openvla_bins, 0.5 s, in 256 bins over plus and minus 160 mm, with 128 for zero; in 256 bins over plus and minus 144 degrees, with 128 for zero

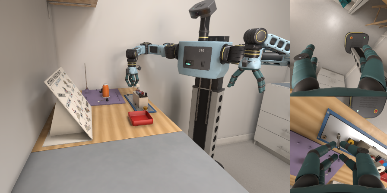R -97 -87 1316, -1 96 29, 73 21 -65, 7, tips 18 -13 131, 19 11 132, -19 8 130, -19 -9 131. L 465 -46 827, -2 96 29, -71 -22 67, 112, tips 19 66 131, 19 -66 131, -19 -66 131, -19 66 131. Base. Camera 406, 2 -96 -29

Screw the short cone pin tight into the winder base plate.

144 128 129 129 74 112 29 128 129 128 128 131 128 128 131 128 128 125 128 128 128 128 128 128 128 255 128 128 128 128 128 128 128 128 128 128 128 128 128 128 128
